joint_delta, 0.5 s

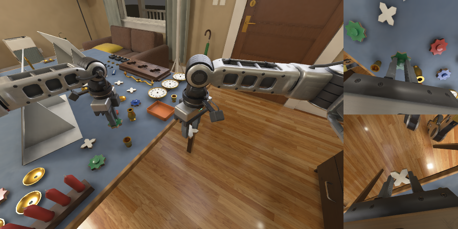R joints 86 40 -86 112 87 -92 39, 400 -130 103, 0 0 -100, -54 84 0, 40. L joints 87 28 -91 75 -92 86 131, 533 145 73, 1 0 -100, 99 -12 1, 20. Torso joints 363. Base. Camera 122 -15 443, 73 -13 -67, -18 -98 0

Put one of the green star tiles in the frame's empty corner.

R500500500500500500500490 L607454553477569623374480
